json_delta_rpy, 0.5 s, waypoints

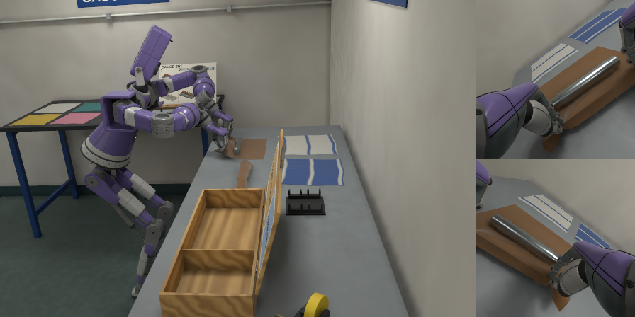R 496 -103 903, 0 0 -100, 100 1 0, 0, tips 17 48 121, 24 56 126, 4 49 123, -12 49 121. L 496 98 903, 1 0 -100, -100 0 -1, 0, tips 14 -39 125, 21 -49 125, 4 -47 126, -12 -47 122. Base. Camera 844 -2065 1628, -13 92 -37, 99 11 -6

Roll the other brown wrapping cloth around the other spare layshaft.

{"right": {"position": {"x": 13.2, "y": -2.1, "z": 14.5}, "thumb": {"thumb_x": 1.1, "thumb_y": 18.9, "thumb_z": -10.0}, "index": {"index_x": -4.5, "index_y": -17.0, "index_z": -7.8}, "middle": {"middle_x": 0.9, "middle_y": -3.3, "middle_z": -2.3}, "ring": {"ring_x": 0.0, "ring_y": 1.3, "ring_z": 0.0}}, "left": {"position": {"x": 13.2, "y": 2.1, "z": 14.2}, "rotation": {"roll": 0.4, "pitch": 0.1, "yaw": -0.6}, "thumb": {"thumb_x": 5.4, "thumb_y": -35.7, "thumb_z": -17.4}, "index": {"index_x": -2.6, "index_y": 19.5, "index_z": -9.3}, "middle": {"middle_x": 1.4, "middle_y": 9.9, "middle_z": -5.7}, "ring": {"ring_x": 0.0, "ring_y": -0.2, "ring_z": 0.0}}, "base": {"forward": 0.6, "left": -0.4, "turn_left": 0.0}}
